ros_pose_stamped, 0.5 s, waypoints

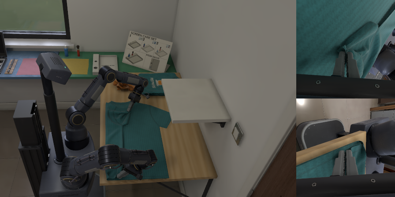R 317 -204 824, -71 2 -70, -70 2 71, 3. L 424 340 828, -46 -53 -72, -47 -54 70, 4. Base. Camera 223 -1093 2172, 17 74 -64, 98 -15 9
right_pose: {position: {x: 0.3170, y: -0.2038, z: 0.8243}, orientation: {x: 0.644, y: -0.661, z: -0.275, w: 0.270}}
right_gripper: {position: 0.0027}
left_pose: {position: {x: 0.4238, y: 0.3399, z: 0.8278}, orientation: {x: 0.867, y: -0.326, z: -0.130, w: 0.354}}
left_gripper: {position: 0.0040}
base: {forward: 0.0000, left: 0.0000, turn_left: 0.000}

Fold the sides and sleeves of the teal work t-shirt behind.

right_pose: {position: {x: 0.3440, y: -0.2043, z: 0.8321}, orientation: {x: 0.645, y: -0.661, z: -0.275, w: 0.269}}
right_gripper: {position: 0.0177}
left_pose: {position: {x: 0.4410, y: 0.3607, z: 0.8361}, orientation: {x: 0.868, y: -0.325, z: -0.130, w: 0.353}}
left_gripper: {position: 0.0180}
base: {forward: 0.0002, left: 0.0000, turn_left: 0.000}
